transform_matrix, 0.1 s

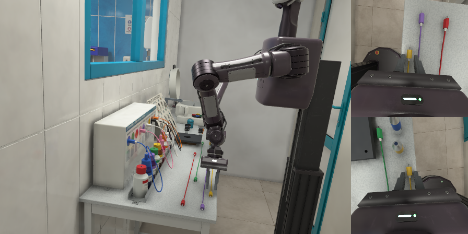R 288 -339 33, -1 -42 -91, -100 2 0, 23. L 296 175 34, 0 43 -90, 100 -1 0, 23. Base. Camera 330 1217 555, 13 -97 -22, -99 -15 8
right matrix: -0.019 -1.000 -0.013 0.288 -0.908 0.023 -0.419 -0.339 0.419 0.004 -0.908 0.033; gripper: 0.023
left matrix: 0.009 1.000 0.004 0.296 0.905 -0.010 0.426 0.175 0.426 0.000 -0.905 0.034; gripper: 0.023
base: 0.000 0.000 0.000

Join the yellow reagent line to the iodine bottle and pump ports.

right matrix: -0.012 -1.000 -0.010 0.289 -0.909 0.015 -0.417 -0.346 0.417 0.004 -0.909 0.020
left matrix: 0.009 1.000 0.006 0.296 0.905 -0.011 0.425 0.182 0.425 0.001 -0.905 0.020
